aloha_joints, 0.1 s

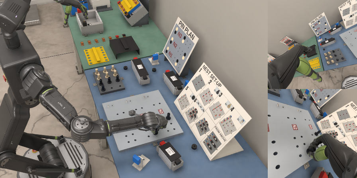R joints 42 74 -45 65 108 -57 -51, 487 -544 38, 1 0 -100, 88 47 1, 8, tips 15 35 125, 23 57 126, 6 60 126, -10 42 58, -22 41 53. L joints 139 25 -84 106 104 -97 82, 360 35 434, 0 0 -100, -100 0 0, 96, tips 15 12 123, 21 -106 124, 4 -106 125, -13 -107 122, -28 -104 102. Torso joints 447. Base. Camera -74 -1247 1174, 38 62 -69, 85 -53 0
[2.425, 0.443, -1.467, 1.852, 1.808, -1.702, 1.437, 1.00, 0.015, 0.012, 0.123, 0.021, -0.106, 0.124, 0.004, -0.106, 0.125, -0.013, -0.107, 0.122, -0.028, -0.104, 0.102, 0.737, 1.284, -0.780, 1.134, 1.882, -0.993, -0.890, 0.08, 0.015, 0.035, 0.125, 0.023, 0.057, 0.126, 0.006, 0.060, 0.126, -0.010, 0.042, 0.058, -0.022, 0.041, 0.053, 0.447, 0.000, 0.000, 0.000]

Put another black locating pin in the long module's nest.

[2.425, 0.443, -1.467, 1.852, 1.808, -1.702, 1.437, 1.00, 0.015, 0.012, 0.123, 0.021, -0.106, 0.124, 0.004, -0.106, 0.125, -0.013, -0.107, 0.122, -0.028, -0.104, 0.102, 0.723, 1.276, -0.779, 1.124, 1.887, -0.982, -0.903, 0.00, 0.015, 0.044, 0.122, 0.023, 0.054, 0.125, 0.006, 0.054, 0.123, -0.010, 0.042, 0.058, -0.022, 0.041, 0.053, 0.447, 0.000, 0.000, 0.000]
